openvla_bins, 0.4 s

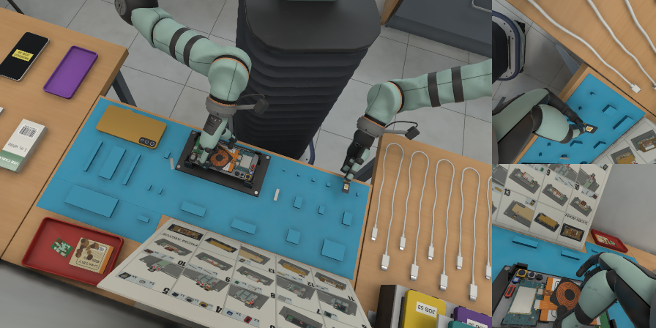R -58 -16 726, 17 54 82, -69 66 -29, 34, tips 13 7 95, 13 70 93, 5 36 63. L 240 33 742, -45 84 -30, 13 -28 -95, 0, tips 14 -35 104, 15 -44 105, 5 -38 52. Base. Camera 724, 8 -36 -93

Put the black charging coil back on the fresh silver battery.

128 129 131 128 128 128 95 128 128 128 127 127 127 127 128 128 128 128 128 128 128 128 0 128 128 128 128 128 128 128 128 128 128 128 128
